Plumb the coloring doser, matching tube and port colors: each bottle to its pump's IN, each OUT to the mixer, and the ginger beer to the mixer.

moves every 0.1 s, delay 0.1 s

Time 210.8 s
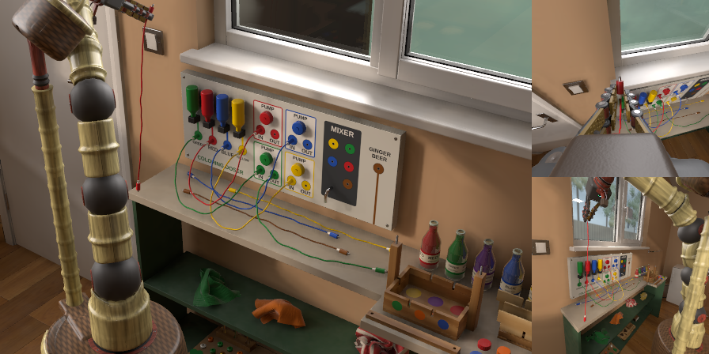C530 R416681797564554555565499424013e398692670

R526496476502518496500
R526496471501519497500
R526496468501519497500
R526496466501519497500
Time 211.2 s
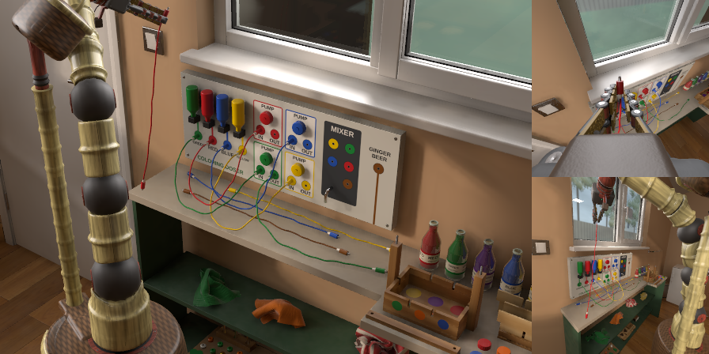C530 R428680786579549537543499409013e399692670

R526496465501519497500
R527496465501520497500
R530496463501520498500
R533496462500519498500
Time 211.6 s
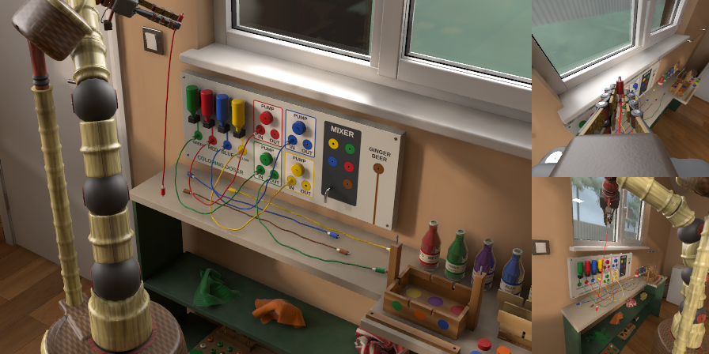C530 R440679772588545514516500401013e400692670

R537496460500518497500
R539496459500517497500
R540495460500515498500
R541496462500513499500
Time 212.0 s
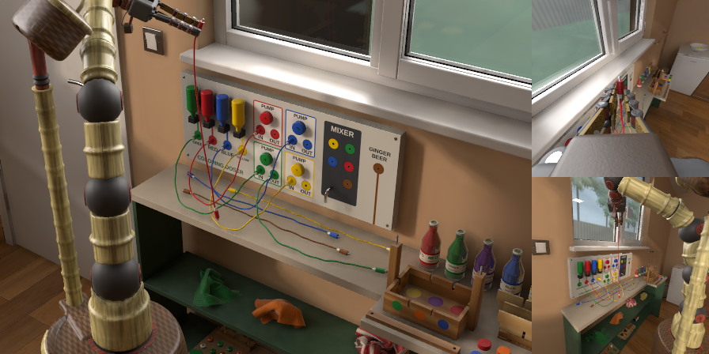C530 R457677756591541492491500400013e404690666

R543496463500511499500
R543497464500510499500
R543496465500508499500
R544497466499506499500
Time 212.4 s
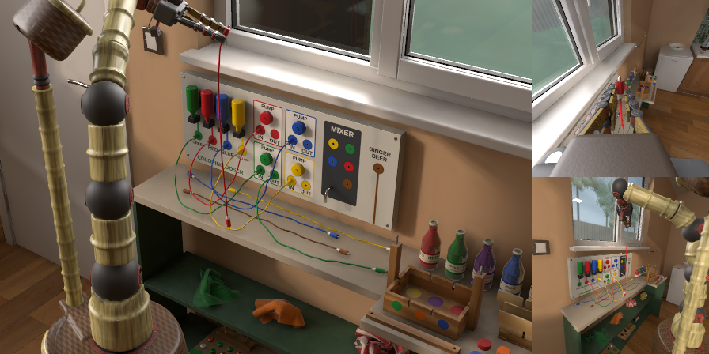C530 R476677741589540479477501403013e408689659

R544496466499505499500
R545497467500503499500
R546496468
R546497469500500499500
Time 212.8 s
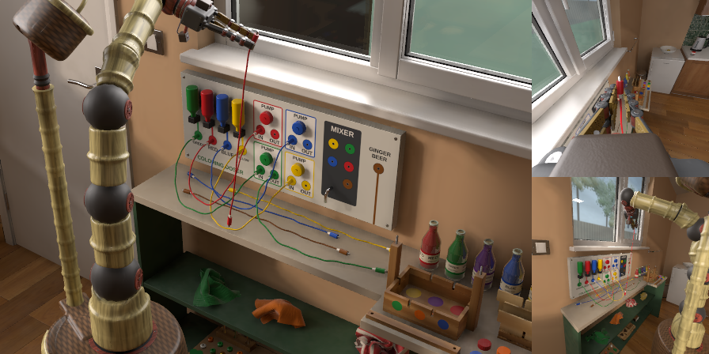C530 R496676728588539474472500404013e410688652

R546497470500499499500
R547497472500497499500
R549497474500496499500
R550497476500496499500
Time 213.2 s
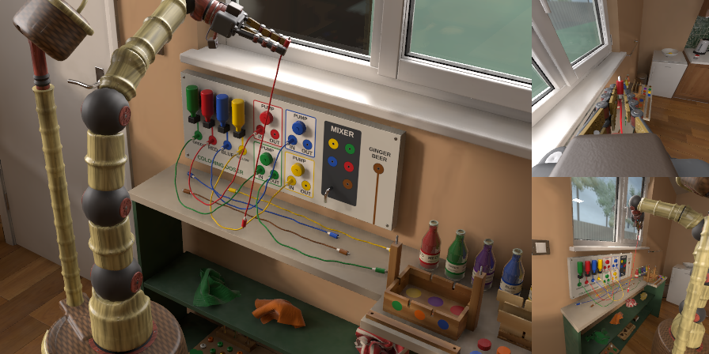C530 R516675716589538476474500403013e410688646

R551498480500497499500
R552498483499497499500
R553499487499497498500
R553498489500497498500
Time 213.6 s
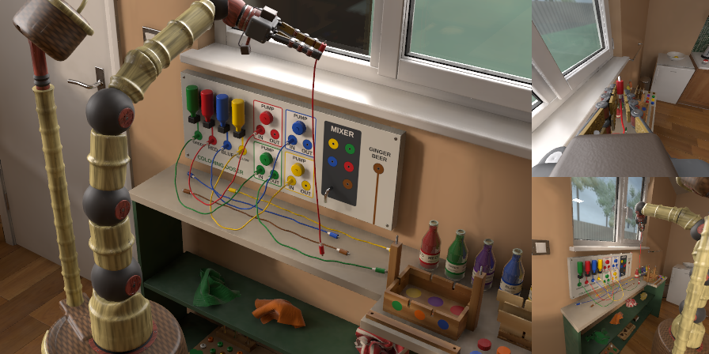C530 R539675709591537479478500402013e414688649

R552499492500497498500
R551499494
R548499496500498498500
R544499497
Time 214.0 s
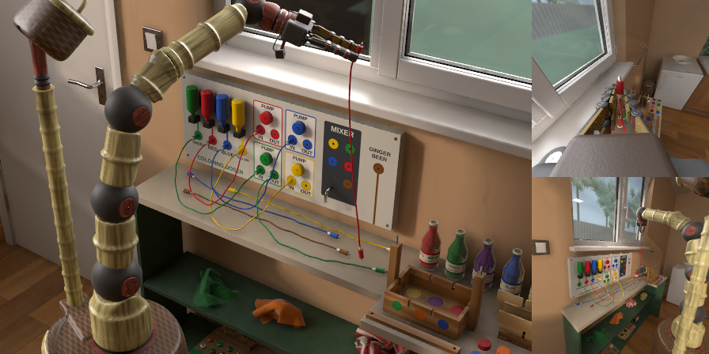C530 R561676707592536482481500402013e425690656

R539499496500498498500
R535498496
R530498496
R527500497500499499500
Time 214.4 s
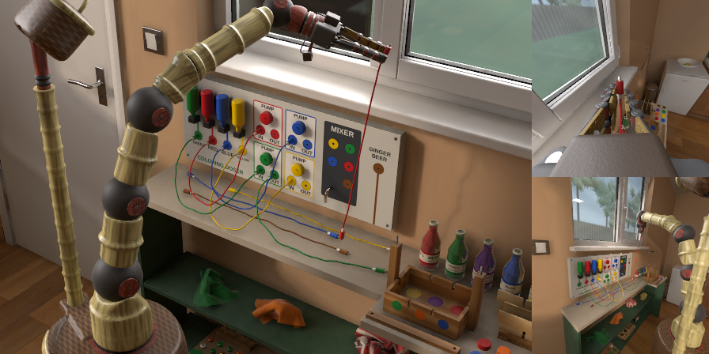C530 R577676706592535483482500402013e435693661

R522503498
R518506498500499499500
R513509498
R511511498
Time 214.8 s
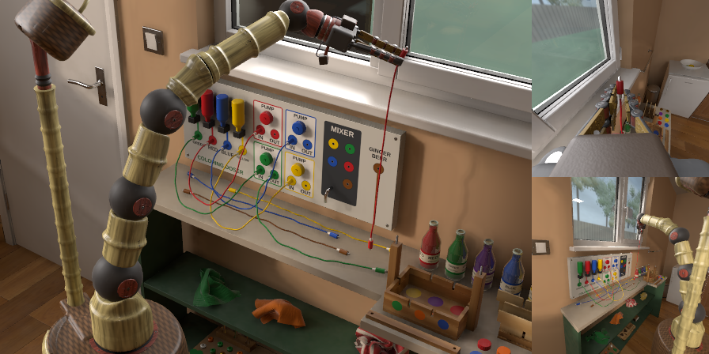C530 R585679706592535484483501401013e440695663

R509510498
R507509499
R503505499
R500501498
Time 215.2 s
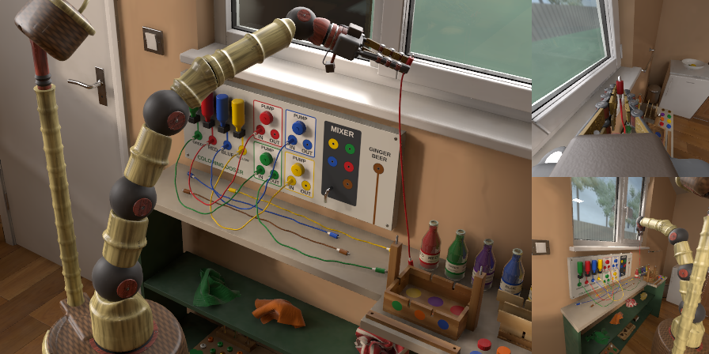C530 R589684706593534484483501401013e442696663

R499498498
hold
hold
hold
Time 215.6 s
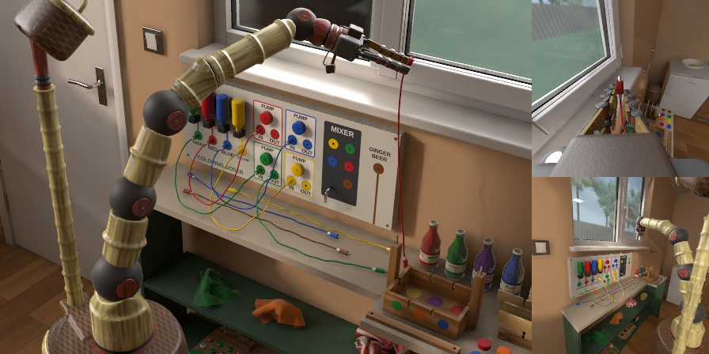C530 R589684706593534484483501401013e442696663

hold
hold
hold
hold
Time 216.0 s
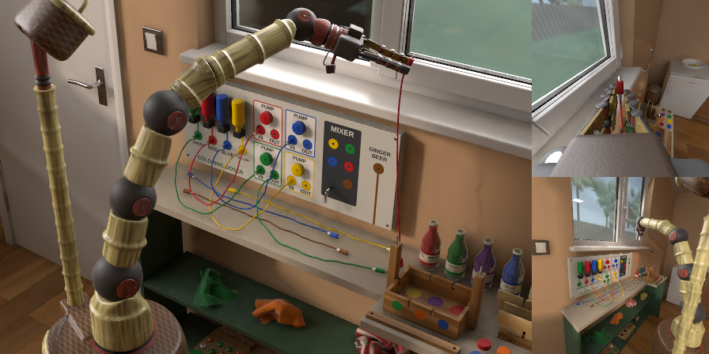C530 R589684706593534484483501401013e442696663

hold
hold
hold
hold
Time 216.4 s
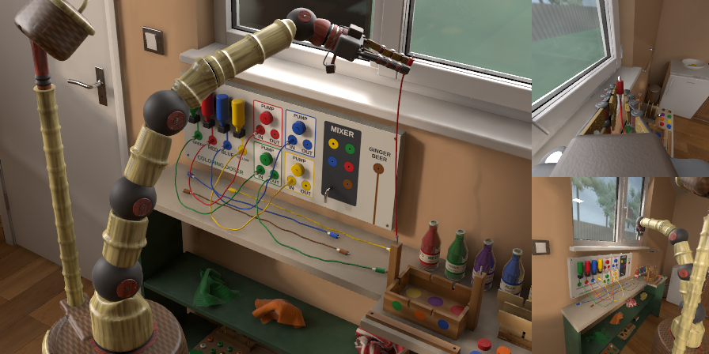C530 R589684706593534484483501401013e442696663

hold
hold
hold
hold
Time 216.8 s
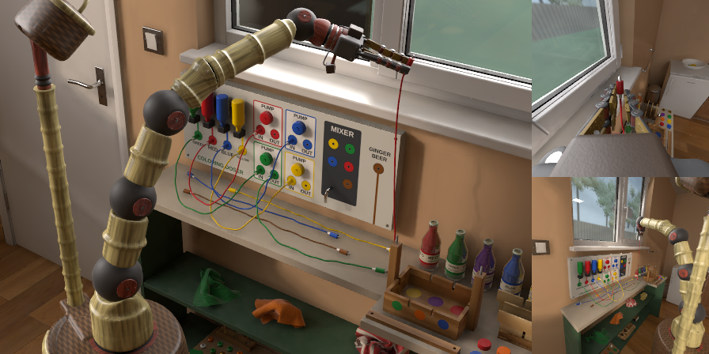C530 R589684706593534484483501401013e442696663

hold
R492505503500500502500
R484513509500500504500
R475520515501499507500
R469525518501498509500
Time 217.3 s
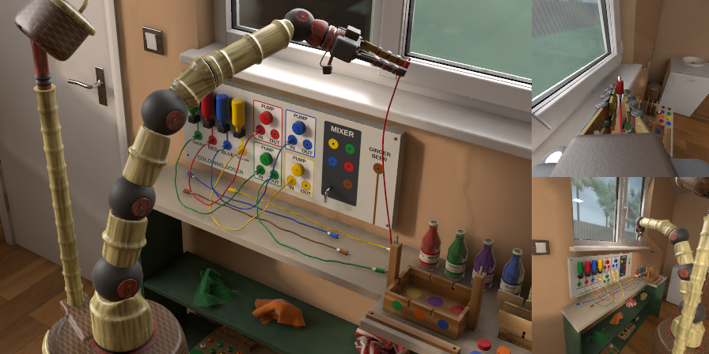C530 R584688709591538485483500401013e438695663

R465528519500496510500
R463531519499494510500
R462531519499492511500
R461531518498490511500
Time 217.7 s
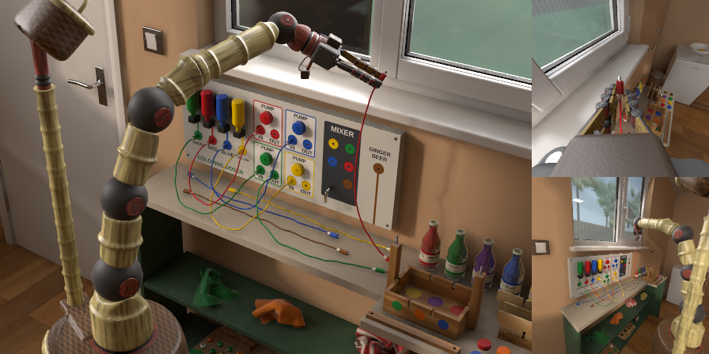C530 R569701718586550490490497400013e430692659

R461531516497487511500
R460531515497486511500
R459530515497485510500
R459531515496484510500
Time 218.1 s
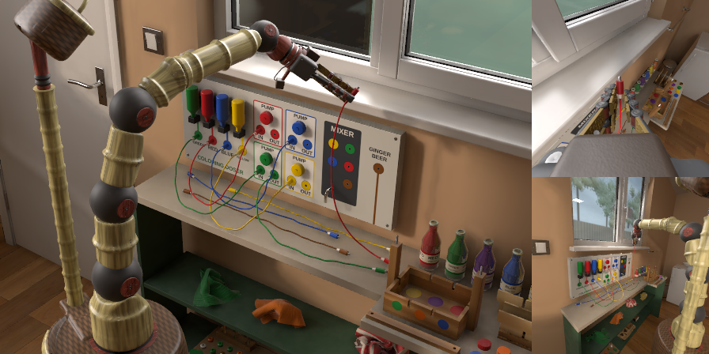C530 R552715725578562503510493401013e420690653

R460531515496484511500
R460531515496484511500
R460530515496484510500
R459530515497484510500
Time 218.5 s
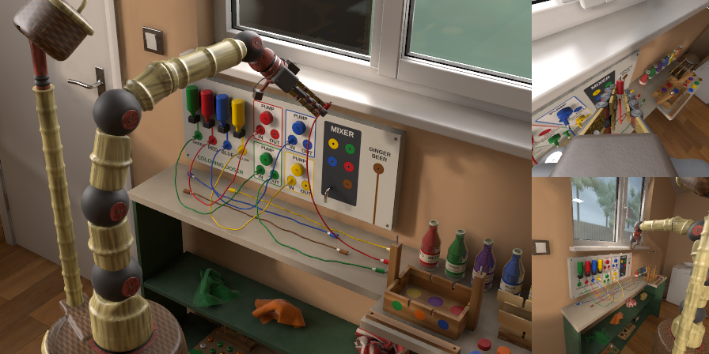C530 R534729732567573516534489406013e414689647

R459530515497484511500
R459531515496484511500
R459530515496484510500
R459530515496484510500
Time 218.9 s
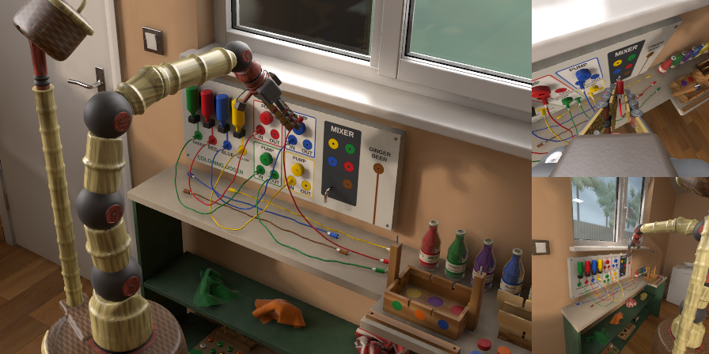C530 R517743739551583525555491417013e411689644

R459530514496484510500
R460531515496484510500
R462531518497484510500
R467531522497486510500
